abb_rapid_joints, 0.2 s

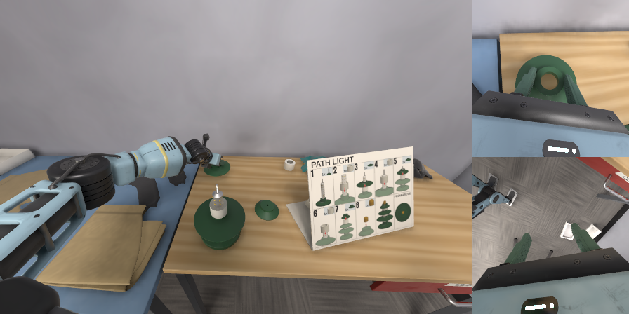R joints 91 103 -70 130 -89 84 -22, 303 -467 946, 0 -1 -100, 76 -65 1, 80. L joints 107 32 -98 59 -115 35 37, 778 271 891, 71 -9 -70, -12 -99 0, 54. Torso joints 425. Base. Head 14 34. Camera 190 22 1352, 80 20 -57, 25 -97 0
T_ROB_R: MoveAbsJ [90.7,103.2,-70.3,130.4,-88.9,83.7,-21.7], vmax, fine, tool0;
T_ROB_R: g_MoveTo 79.8;
T_ROB_L: MoveAbsJ [106.8,31.9,-98.5,59.3,-115.3,35.0,36.8], vmax, fine, tool0;
T_ROB_L: g_MoveTo 54.3;
Set_torso [424.9];
Set_base [0.0,0.0,0.0];
Set_head [14.4,34.4];

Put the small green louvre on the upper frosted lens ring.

T_ROB_R: MoveAbsJ [90.6,103.1,-70.4,130.3,-89.0,83.7,-21.7], vmax, fine, tool0;
T_ROB_L: MoveAbsJ [109.9,35.4,-97.7,66.6,-116.5,39.4,39.4], vmax, fine, tool0;
T_ROB_L: g_MoveTo 48.0;
Set_base [-0.1,0.1,0.0];
